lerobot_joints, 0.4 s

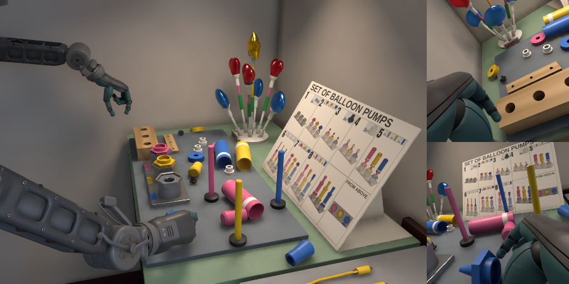R joints -2 47 -50 75 16 27 74, 382 -229 800, 14 77 -62, 98 -4 18, 32, tips 15 14 124, 15 80 125, 7 43 74, -10 40 67. L joints -44 19 10 125 10 -46 19, 298 355 892, 0 -1 -100, -98 -18 0, 18, tips 15 -24 124, 15 -70 126, 7 -44 74, -10 -40 66. Torso joints 532. Base. Camera 282 -913 1285, 25 89 -38, 96 -27 -1
{"right_j1.pos": -2.2, "right_j2.pos": 47.3, "right_j3.pos": -50.1, "right_j4.pos": 75.4, "right_j5.pos": 16.3, "right_j6.pos": 26.7, "right_j7.pos": 73.6, "right_grip.pos": 34, "right_thumb_x.pos": 15.2, "right_thumb_y.pos": 14.0, "right_thumb_z.pos": 124.3, "right_index_x.pos": 15.4, "right_index_y.pos": 79.7, "right_index_z.pos": 125.2, "right_middle_x.pos": 6.7, "right_middle_y.pos": 43.2, "right_middle_z.pos": 73.9, "right_ring_x.pos": -10.0, "right_ring_y.pos": 40.0, "right_ring_z.pos": 66.6, "left_j1.pos": -44.4, "left_j2.pos": 19.3, "left_j3.pos": 10.0, "left_j4.pos": 125.0, "left_j5.pos": 10.2, "left_j6.pos": -46.0, "left_j7.pos": 18.9, "left_grip.pos": 19, "left_thumb_x.pos": 14.8, "left_thumb_y.pos": -24.0, "left_thumb_z.pos": 124.5, "left_index_x.pos": 15.2, "left_index_y.pos": -69.6, "left_index_z.pos": 125.5, "left_middle_x.pos": 6.6, "left_middle_y.pos": -43.9, "left_middle_z.pos": 74.1, "left_ring_x.pos": -10.1, "left_ring_y.pos": -39.8, "left_ring_z.pos": 66.4, "t1.pos": 531.5, "forward.pos": 0.0, "left.pos": 0.0, "turn_left.pos": 0.0}

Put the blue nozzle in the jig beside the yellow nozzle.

{"right_j1.pos": -2.3, "right_j2.pos": 47.5, "right_j3.pos": -50.0, "right_j4.pos": 75.7, "right_j5.pos": 16.3, "right_j6.pos": 26.6, "right_j7.pos": 73.6, "right_grip.pos": 27, "right_thumb_x.pos": 15.2, "right_thumb_y.pos": 19.0, "right_thumb_z.pos": 124.3, "right_index_x.pos": 15.4, "right_index_y.pos": 74.7, "right_index_z.pos": 125.2, "right_middle_x.pos": 6.7, "right_middle_y.pos": 43.2, "right_middle_z.pos": 74.0, "right_ring_x.pos": -10.0, "right_ring_y.pos": 39.4, "right_ring_z.pos": 66.0, "left_j1.pos": -44.4, "left_j2.pos": 19.3, "left_j3.pos": 10.0, "left_j4.pos": 125.0, "left_j5.pos": 10.2, "left_j6.pos": -46.0, "left_j7.pos": 18.9, "left_grip.pos": 18, "left_thumb_x.pos": 14.7, "left_thumb_y.pos": -24.1, "left_thumb_z.pos": 124.4, "left_index_x.pos": 15.0, "left_index_y.pos": -69.5, "left_index_z.pos": 125.5, "left_middle_x.pos": 6.6, "left_middle_y.pos": -44.0, "left_middle_z.pos": 74.2, "left_ring_x.pos": -10.1, "left_ring_y.pos": -39.8, "left_ring_z.pos": 66.3, "t1.pos": 531.5, "forward.pos": 0.2, "left.pos": 0.1, "turn_left.pos": 0.0}
